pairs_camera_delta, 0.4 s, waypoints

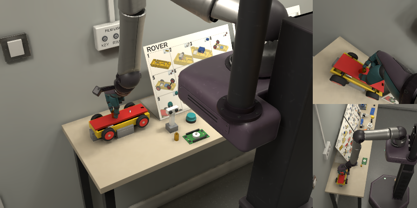R -159 30 1341, 0 82 57, -51 -49 71, 12, tips 16 27 125, 16 63 126, 6 45 70, -10 42 62, -21 40 57. Base. Camera 884, -1 -82 -57

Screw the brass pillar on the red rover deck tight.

position x=+0 y=+0 z=+0 grip=-10 thumb thumb_x=-14 thumb_y=+8 thumb_z=-1 index index_x=+13 index_y=-7 index_z=-1 middle middle_x=+0 middle_y=+0 middle_z=-1 ring ring_x=+0 ring_y=+0 ring_z=-1 little little_x=+0 little_y=+0 little_z=+0 | base forward=+0 left=+0 turn_left=+0.0
